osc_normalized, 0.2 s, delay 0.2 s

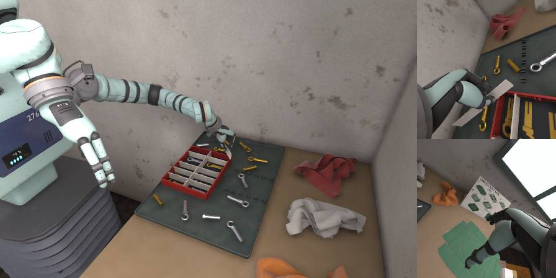R 437 -98 1183, 0 0 -100, 89 -45 0, 81, tips 13 -10 103, 18 89 104, 3 90 105. L 515 426 869, -3 -1 -100, -74 -67 3, 0, tips 13 -33 104, 20 -44 106, 6 -46 105. Camera 734 -326 1439, -30 77 -56, 94 34 -4

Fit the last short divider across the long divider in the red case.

[0.000, 0.000, 0.000, 0.000, 0.000, 0.000, -1.00, 0.000, 0.000, 0.000, 0.000, 0.000, 0.000, 0.000, 0.000, 0.000, -0.044, -0.023, 0.000, -0.003, 0.011, -0.223, 1.00, 0.000, 0.000, 0.000, 0.000, 0.000, 0.000, 0.000, 0.000, 0.000]
